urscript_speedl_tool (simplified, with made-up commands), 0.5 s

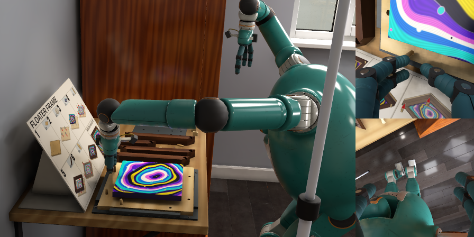R 276 453 1750, 0 100 0, 41 0 91, 113, tips 0 -65 145, 12 64 147, -12 65 146. L -179 683 1312, -4 93 37, 10 37 -92, 14, tips 0 16 146, 12 -15 147, -12 -15 147. Base. Camera 736, 2 36 93, 100 -5 0

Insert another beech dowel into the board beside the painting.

right: speedl(in_tool([0.000, 0.000, 0.000, 0.00, 0.00, 0.00]), a=5)
right: rq_move(28)
right: set_thumb([0.000, 0.000, 0.000])
right: set_index([0.000, 0.000, 0.000])
right: set_middle([0.000, 0.000, 0.000])
left: speedl(in_tool([0.000, 0.013, 0.024, 0.00, 0.00, 0.00]), a=5)
left: rq_move(226)
left: set_thumb([0.000, 0.000, 0.000])
left: set_index([0.000, 0.000, 0.000])
left: set_middle([0.000, 0.000, 0.000])
set_base([0.000, 0.000, 0.000])
